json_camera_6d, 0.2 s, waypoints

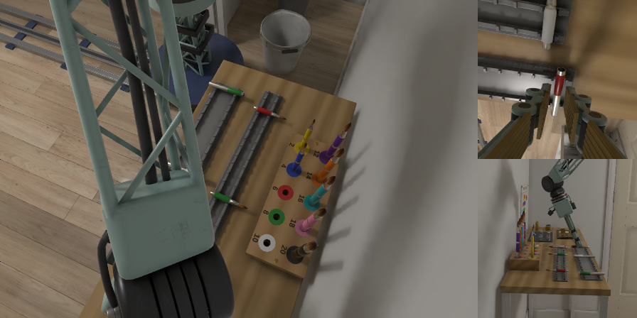R -189 187 555, -39 21 90, -38 85 -36, 22. Camera 1427, -1 -39 -92
{"arm": {"position": [-0.189, 0.187, 0.555], "rotation": [0.840, 0.482, 0.249, -0.381, 0.851, -0.362], "gripper": 0.022}}

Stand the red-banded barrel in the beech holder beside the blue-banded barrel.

{"arm": {"position": [-0.189, 0.188, 0.559], "rotation": [0.841, 0.482, 0.247, -0.380, 0.850, -0.364], "gripper": 0.022}}
